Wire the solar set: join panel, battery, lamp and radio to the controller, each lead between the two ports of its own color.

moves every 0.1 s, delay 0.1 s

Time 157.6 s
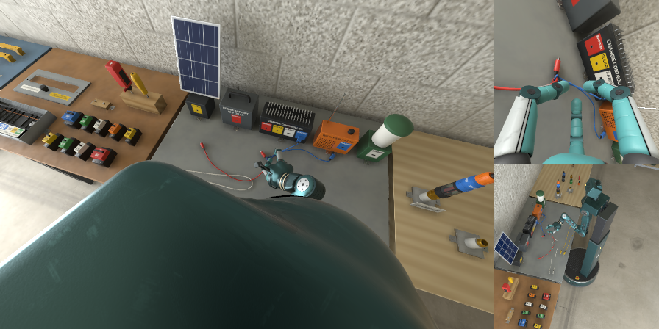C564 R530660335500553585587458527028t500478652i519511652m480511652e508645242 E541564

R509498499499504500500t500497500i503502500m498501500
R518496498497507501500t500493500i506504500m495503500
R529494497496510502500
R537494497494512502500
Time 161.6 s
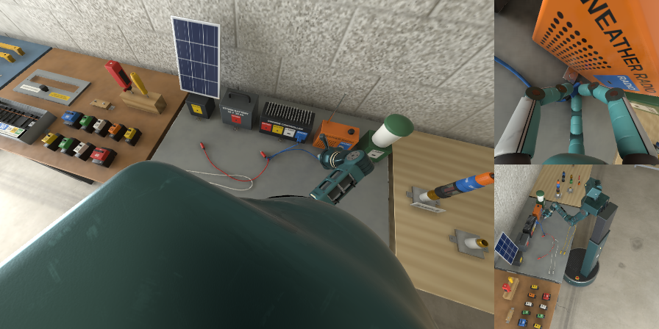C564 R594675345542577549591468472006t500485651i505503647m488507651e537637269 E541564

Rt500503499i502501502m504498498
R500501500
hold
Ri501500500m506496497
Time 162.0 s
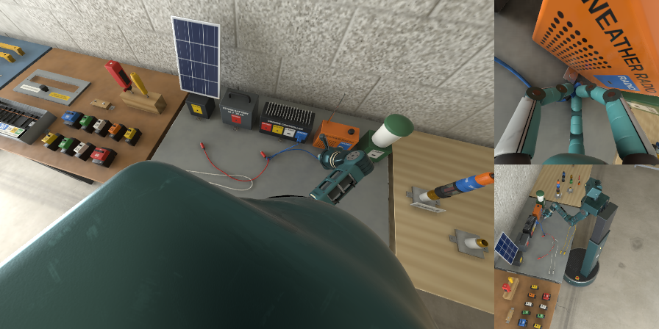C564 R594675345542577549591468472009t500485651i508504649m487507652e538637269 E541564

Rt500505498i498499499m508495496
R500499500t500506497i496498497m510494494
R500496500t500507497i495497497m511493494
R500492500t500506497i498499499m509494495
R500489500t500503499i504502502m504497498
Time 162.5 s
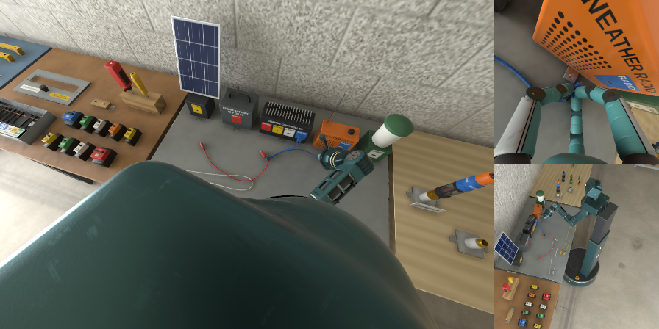C564 R594674345542577548591468473005t500485651i504502647m488507651e538637269 E541564

R500486500m504497498
R500485500m504497498
R501489501t500504498m504497498
hold
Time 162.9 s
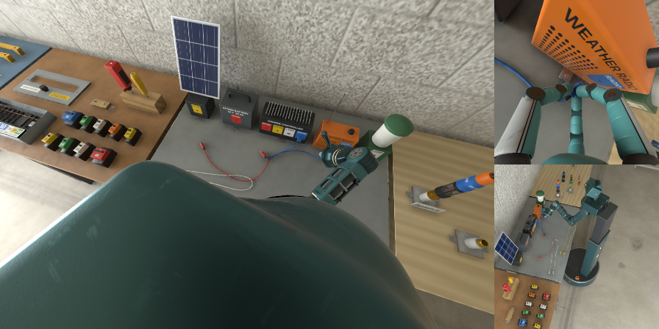C564 R594668345542577549591468473009t500485652i508504649m488507652e538636270 E541564

Rt500505498i499500500m505496498
hold
R499499499
R495494494503499498500
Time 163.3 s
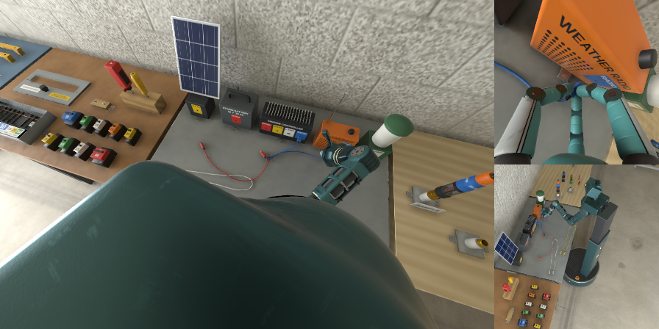C564 R594668345542577549591468473009t500485652i507504649m488507652e538636270 E541564

R490488489506497496500
R483482484508496494500
R478478481510495493500m505496497
R473475481512493492500t500505498i499499500m506495497
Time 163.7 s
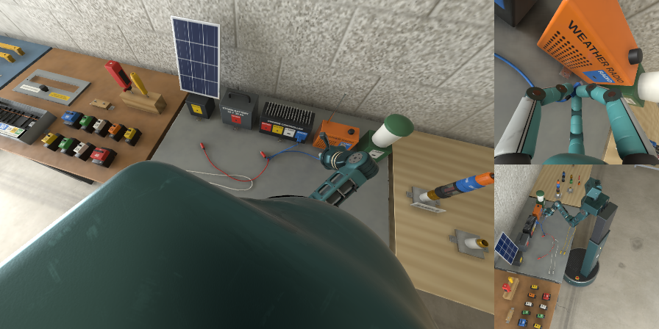C564 R589662340544570557590465473008t500485652i507504649m488507652e531641262 E541564

R469473483513491492500t500507497i498499499m508494495
R465473486514490492500t500508496i496498498m509493494
R463473490514489492500t500509495i495497497m511492493
R460475495513488493500t500511495i495497497m512492493
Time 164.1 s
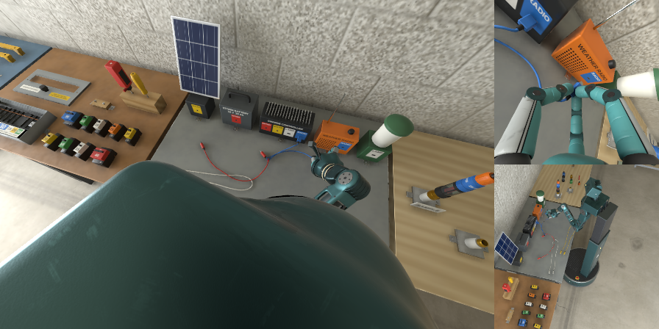C564 R576651334543552574589459478006t500485651i505503647m488507651e519644251 E541564

R458477499513488494500t500512495i495497497m513491492
R456479503513487495500i497498498m513491492
R455481505512486496500t500509495i501500500m511492493
R453485507511486497500t500508496i502501502m509493495
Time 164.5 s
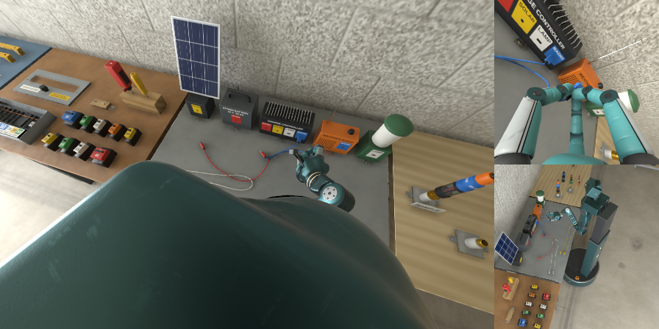C564 R559641334532534588588455485002t500486652i500500645m488507651e509645244 E541564

R452488509510486497500t500507497i504502503m507494496
R451491511509486497500t500506498i505503503m506495497
R451493512508486498500t500504498i505503502m504495497
R451496512507486499500t500505497i502501501m505495497
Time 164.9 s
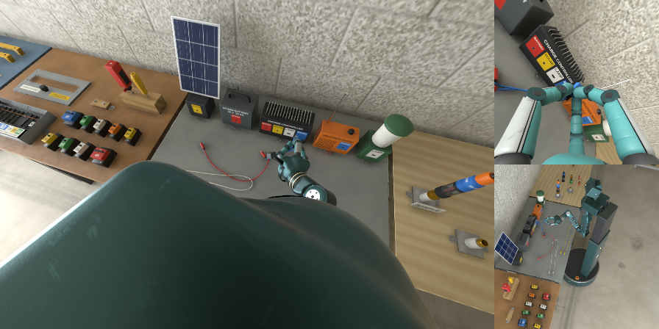C564 R538636338515521597588453496006t500485652i505503648m488507652e504645238 E541564

R451498512505487500500i502501500m504495497
R450500513503488500500t500506497i499500499m506494496
R450501513501489500500t500507497i498499499m508493496
R450501512500489499500t500509496i496498498m509492494
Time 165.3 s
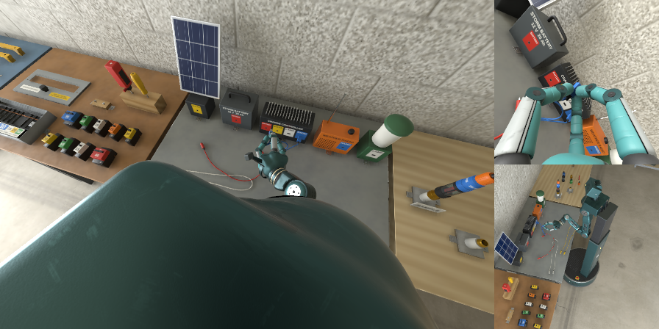C564 R517635343499514599587452508007t500485651i506504648m488507652e505644235 E541564

R451501512499489499500t500510495i495497497m511491493
R451501512497490499500t500511495i495497497m512490493
R450501512495490499500t500512494i496498497m513490492
R450501512495490499500m512490492
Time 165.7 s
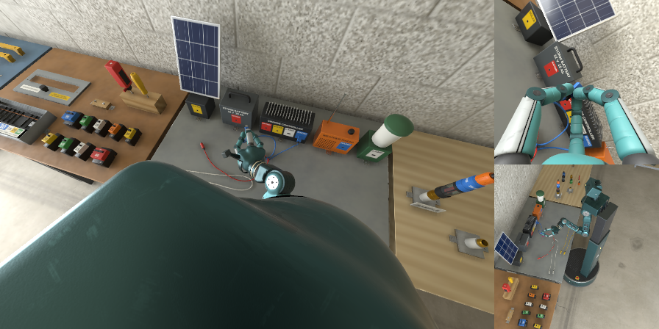C564 R496635348485517597585451522003t500486651i501501645m488507652e509645238 E541564

R450501512494490499500i498499499m513490492
R451501512493491499500m513490492
R454500511493491498500m513490492
R460500510494492498500m513490492
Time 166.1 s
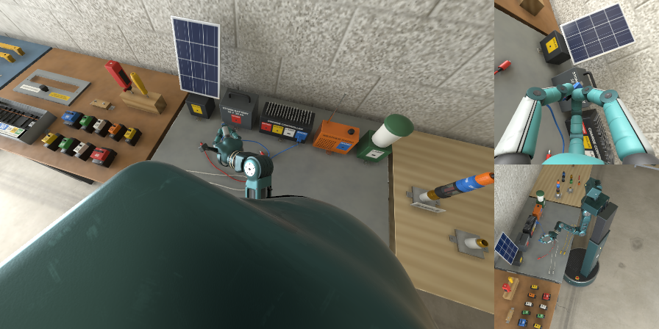C564 R473636354472527592579452538002t500486651i500500645m488507652e509645250 E541564

R466500508495493499500m513490492
R473500506495495499500t500507496i504502502m508492495
R480500504496496499500t500504498i507504504m503495497
R489499502i507504504m503495497
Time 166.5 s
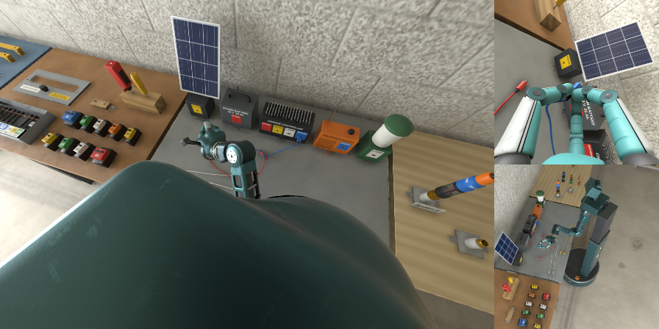C564 R462636356466533588575454546003t500485651i502501645m488507652e506644259 E541564

R496500501499498500500m503495498
Rm504494498
Rm504494497
Rm504494497
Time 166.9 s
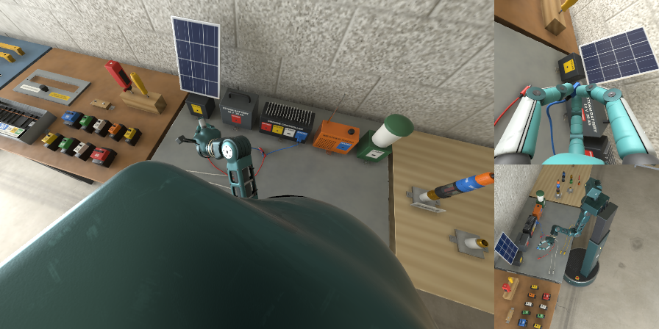C564 R460636356464535587574454549008t500485651i507504649m487507652e506644260 E541564

Rm504494497
Rm504494497
R497500501500499500500m504494497
R493499502499497499500m504494497
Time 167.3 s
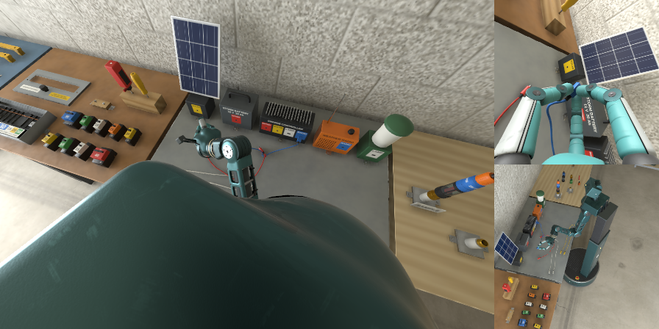C564 R460637357464535587574454549008t500485651i507504649m487507652e506644261 E541564

R488499504498495499500m504494497
R485499506497493499500m504494497
R483500507497492499500m504494497
R483499508497492498500m504494497
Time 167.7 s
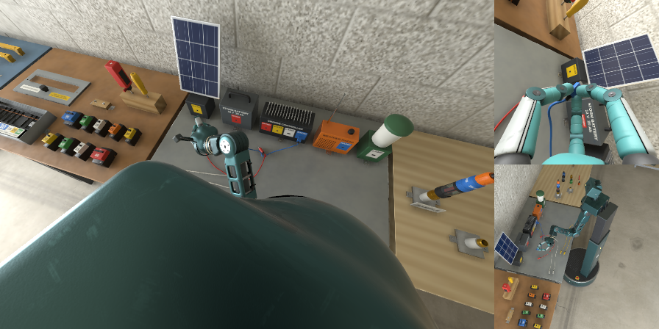C564 R455636358458537583569455556008t500485651i507504649m487507652e504642267 E541564

R484499507497493498500m504494497
R486499505498493499500m504494498
R489500504498494499500m504494498
R492499503m504494497
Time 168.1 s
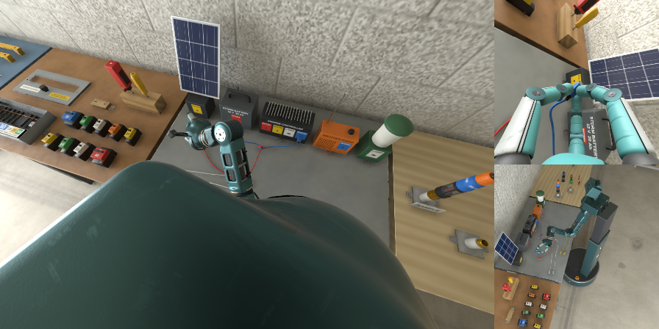C564 R449636360451541577562455564009t500485651i507504649m487507652e502639274 E541564

R496499502499498500500m504494497
Rm504494497
Rt501505498m504494497
Rt501505498m504494497
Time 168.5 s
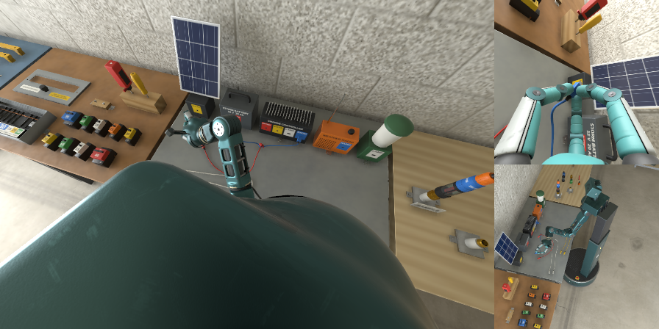C564 R447636361449542575560456566008t500485651i507504649m487507652e501639275 E541564

Rt501505498m504494497
R498500500t501505498m504494497
R496499500500499499500t501505498m504494497
R494497500500498499500t501505498m504494497
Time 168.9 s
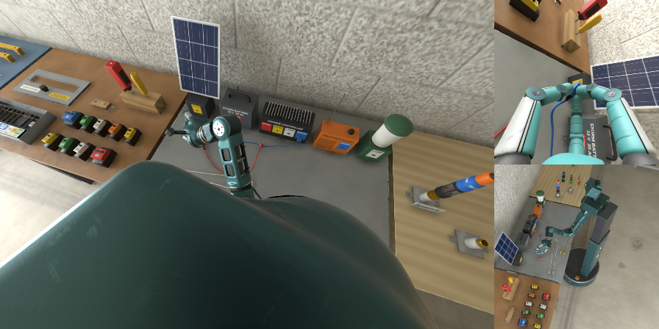C564 R446636361449542575560456567008t500485651i507504649m487507652e501639276 E541564

R493497501499498500500t501505498m504494497
R493497501499498500500t501505498m504494497
R494497501499498500500t501505498m503494497
R495498500500498500500t501505498m503494497
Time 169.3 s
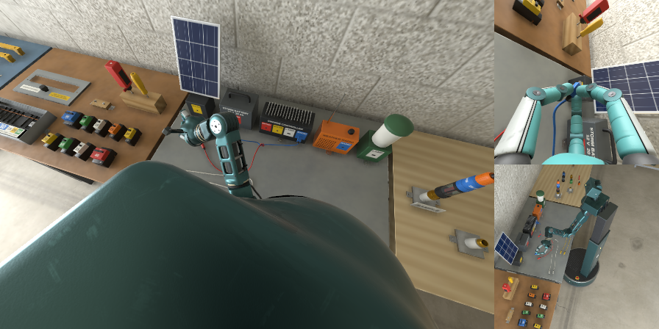C564 R444635361447543573558456568008t500485652i507504649m487507652e500638278 E541564

R495498500500498500500t501505498m504494497
Rt501505498m504494497
Rt501505498m504494498
Rt501505498m504494498
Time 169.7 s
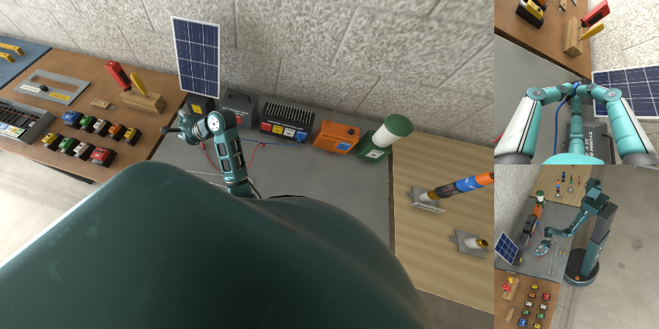C564 R442634361446544572557456570008t500486651i507504649m487507652e499637279 E541564

Rm504494497
Rt501504498m504493497
Rt501504498m504493497
Rt501504498m504494497
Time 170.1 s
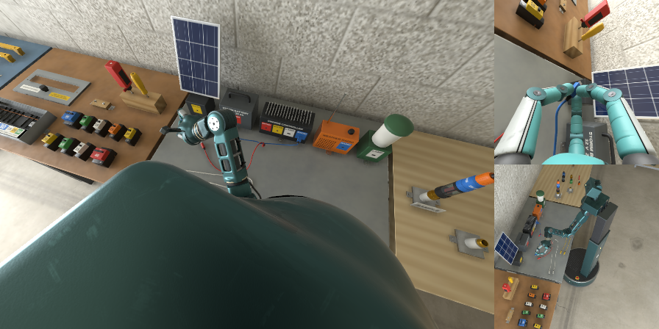C564 R442634361446544572557456570009t500486651i507504649m487508652e499637279 E541564

R501505503498502499500m504494497
R503512506496505498500m504494497
R504520511494508496500m504494497
R506526514492510495500m504494497
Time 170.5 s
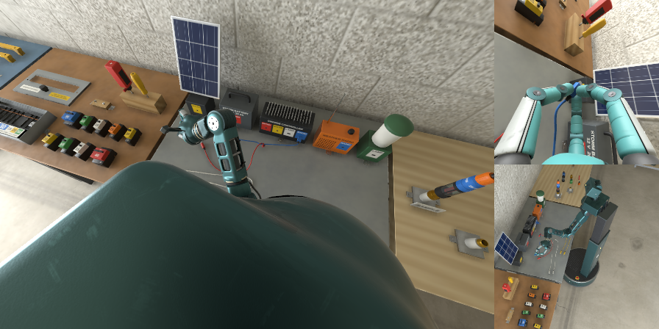C564 R443638363450547572559457569008t500486651i507504649m487507652e499637280 E541564

R507531516490512495500m504494497
R507535517489513495500m504494497
R505537516488513494500t501505498i499499500m505493497
R504537515488513494500t501506497i497498499m507492496
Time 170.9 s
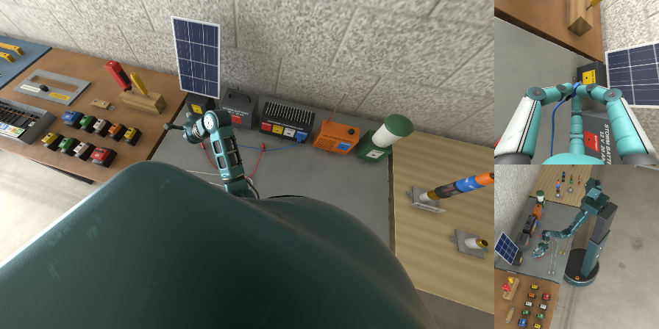C564 R446651370466561572567462564008t500486651i507504649m487507652e497635283 E541564

R504537514489512495500t501507497i496498498m509491495
R503535512490511496500t501509496i495497497m510490493
R502531509492509497500t501510495i495497497m511489492
R502526506494507498500t501511494i495497497m513489491
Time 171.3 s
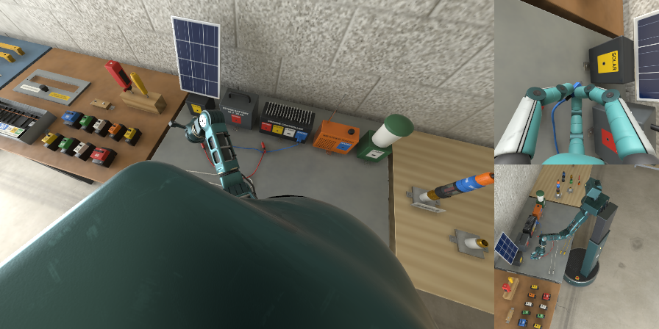C564 R448667375482573566575467558004t500486651i503502647m488507652e494632287 E541564

R501520504496504499500i497498498m512489492
R501515502498502499500t501509495m510490493
R500508501t500504499i500500499m504496498
Rt500499500i501501500m499500500
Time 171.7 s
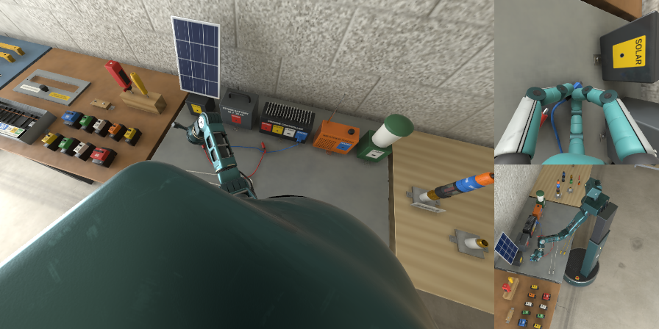C564 R449675377487577563577468555002t500486651i500500645m488507652e493631289 E541564

Rt500499500i502501501
Rt500498500i503502502m499501500
Rt500498500i503502501m499501500
Rt500495500i505503501m496502499
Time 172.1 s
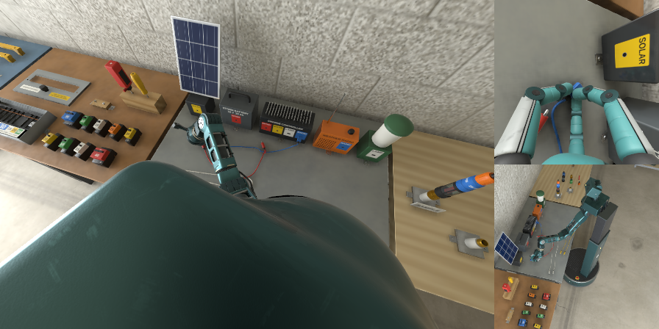C564 R448675377487577563577468555007t500484651i503502646m486508652e493631289 E541564

Rt500490501i513507504m492505500
Rt500488501i514508505
Rt500488502i512507505
R500502499t500490502i508504503m496502501
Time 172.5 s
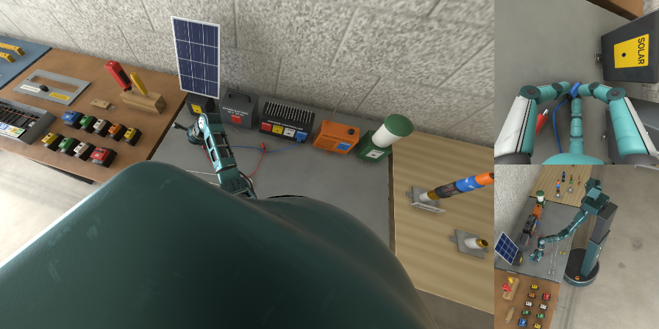C564 R448674377487576563577468555025t500477651i515509650m480511652e493631289 E541564

R500502499t500491502
R500501499t500497502i503502501m499501501
R500497499t500502500i495497498m505497498
R500493499t500508498i489493495m512493495
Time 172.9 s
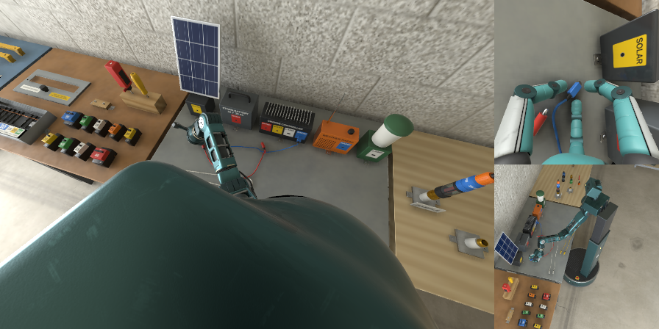C564 R449674377487576563577468555033t500474651i521512652m478513652e493631289 E541564

R500493500t500512496i485491492m516491492
R500496501t500498502i506503502m495503502
hold
R500499500
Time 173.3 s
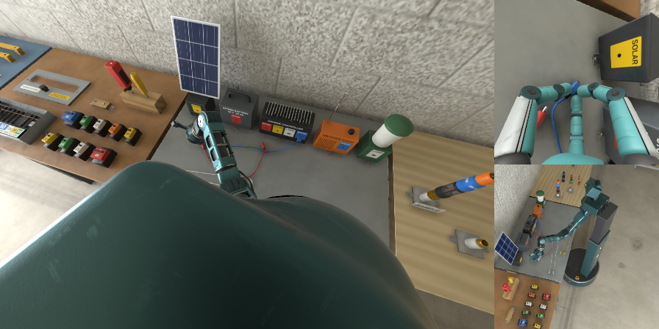C564 R449672377487577563577468555019t500479651i514508649m486508649e493631289 E541564

hold
hold
R502493498501499500500
R504486495502497501500
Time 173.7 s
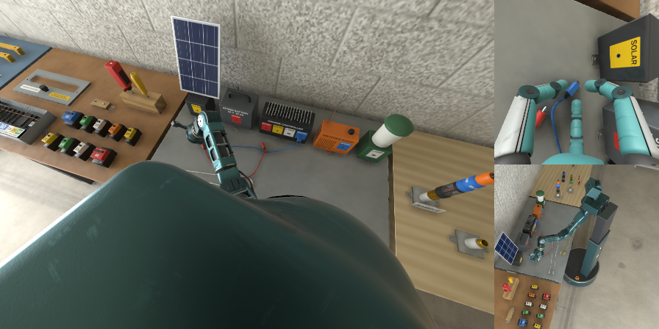C564 R449672376487577563577468555033t500475653i521512652m479512652e493631288 E541564

R509481488504494502500
R514482480506490503500
R519485475509486504500
R522488472510485504500
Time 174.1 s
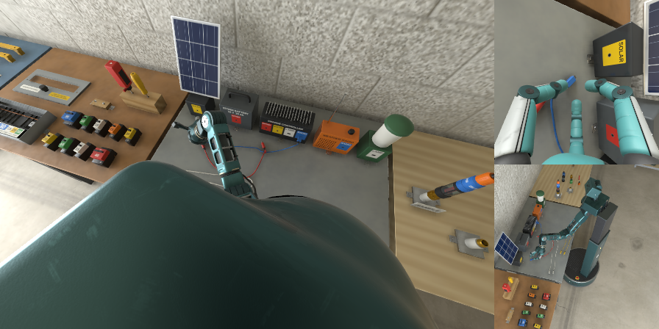C564 R454664369475570567570466562033t500475653i521512652m478512652e499636281 E541564

R522492472510485504500
R520495473510485504500
R518498476508486504500
R515500479507488504500
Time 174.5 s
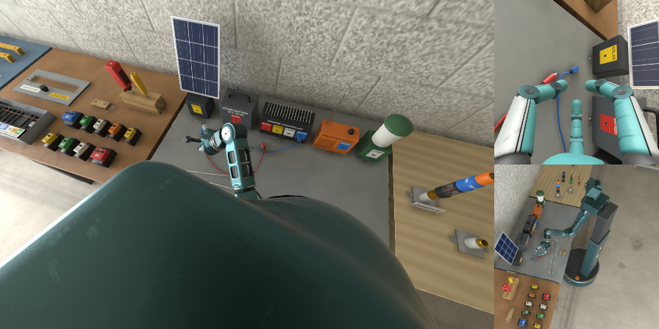C564 R461661360459560569560461570033t500475653i521512652m478512652e506641270 E541564

R512502484506491503500
R509504488504494502500
R505503494502497501500
hold
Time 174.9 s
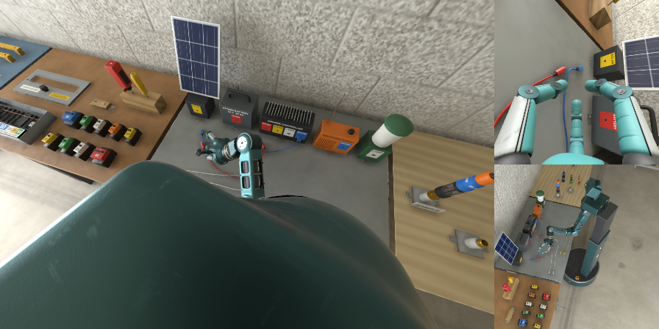C564 R465661353448553567553458574033t500475653i521512652m478512652e508643264 E541564

R500501500
hold
Rt500502499i499499500m501500500
R495501500500502500500t500506499i496498500m504498500
R490503501500504500500t500505500
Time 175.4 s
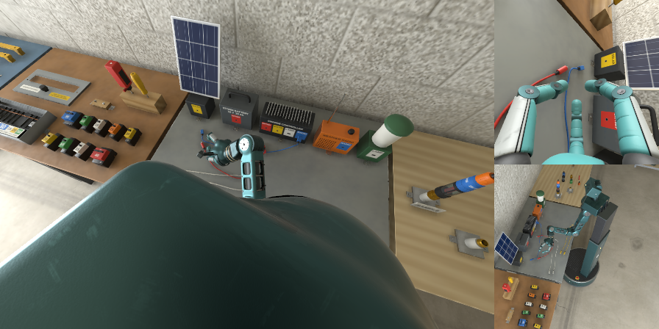C564 R464662353449553568554458573027t500479652i519511652m480511652e508643264 E541564

R484507501500507500500t500504500i496498500m504498500
R480510502500508500500i497498499m503499499
R480514502500508500500i499500500m501500500
R482517503500508500500t500501499i498499499m502499499
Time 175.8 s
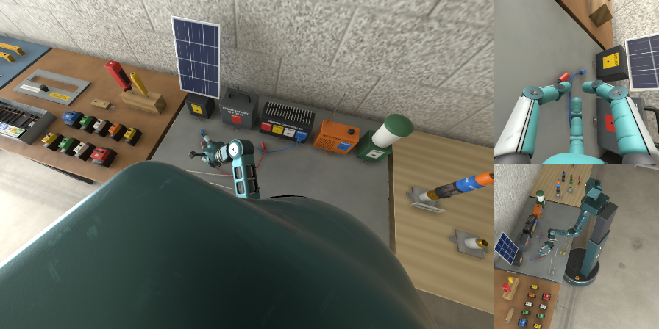C564 R458666354456553573561458567021t500481652i516509652m483510652e506643261 E541564

R487519503500506500500t500505498i494496497m506496497
R492518503t500499500i501500500m499500500
R497514502500501500500t500502499i497499499m502499499
R499511501t500498501i503502502m497502502
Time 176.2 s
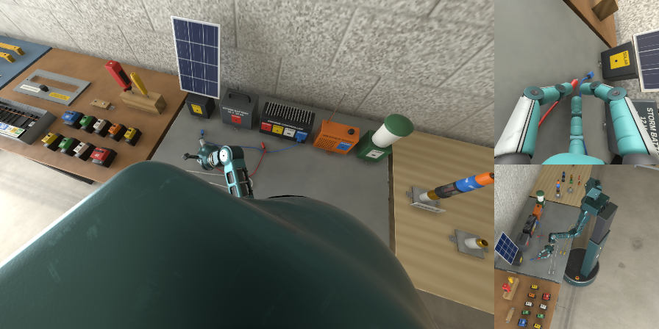C564 R454673355460553575564458564017t500483651i514508651m485509651e505644260 E541564

R500507500t500502502i499499502m503498502
R500504499m501499502
R500502500t500504500i496498500m504498500
R500502500
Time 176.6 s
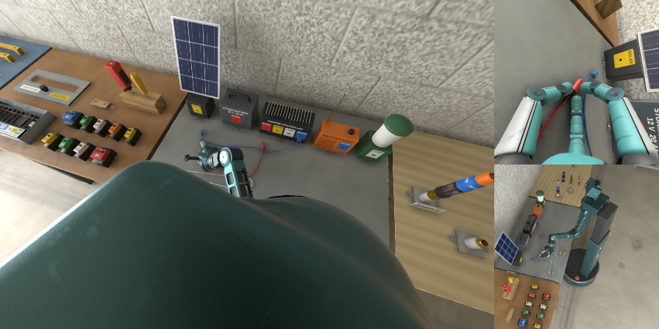C564 R454675355461553575564458564013t500485653i513507653m487508653e505644260 E541564

R500502500t500504499i495497498m505497498
R500502500t500507497i492495496m508495496
Rt500508496i490494494m511494494
Rt500505498i495497498m506496497
